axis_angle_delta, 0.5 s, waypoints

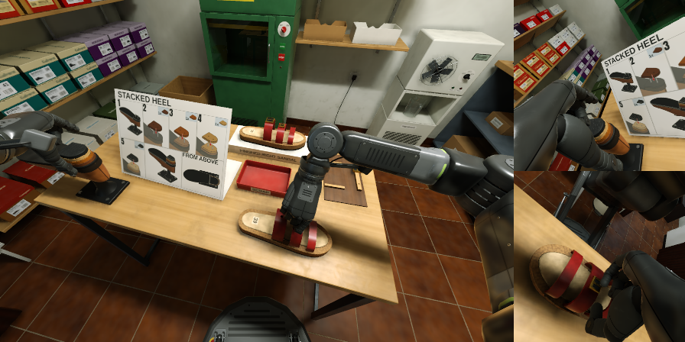R 347 -110 89, 21 7 -98, -94 30 -18, 14, tips 17 26 106, 17 68 108, 6 43 74, -10 41 65, -22 39 59. L 409 410 274, 39 11 -92, -89 -24 -40, 63, tips 15 7 124, 15 -100 126, 7 -43 74, -10 -40 66, -22 -39 59. Base. Head 0 46. Camera 93 2 555, 66 0 -75, 0 -100 0

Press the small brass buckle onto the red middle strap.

right position: 0.1 -0.1 -0.8; gripper: 1.5; thumb: 0.1 0.0 0.0; index: 0.0 0.0 0.0; middle: 0.0 0.1 -0.1; ring: 0.0 0.0 0.1; little: 0.0 0.0 0.0
left position: 0.0 0.0 0.0; rotation: 0.70 -0.71 0.01 0.1; gripper: 6.3; thumb: 0.0 0.0 0.0; index: 0.0 0.0 0.0; middle: 0.0 0.0 0.0; ring: 0.0 -0.1 0.0; little: 0.0 0.0 -0.1
base: 0.0 0.0 0.0
head: -0.1 0.0
